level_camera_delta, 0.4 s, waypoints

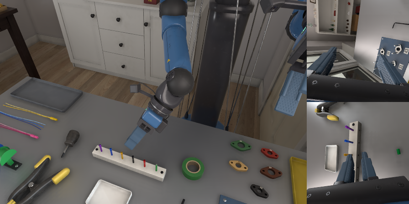R -61 503 387, -59 74 -31, 12 46 88, 20. L 208 199 232, -43 58 -69, 25 81 52, 94. Camera 557, 0 67 74, 100 0 0

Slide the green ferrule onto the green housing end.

R501500512475543487500 L500500500
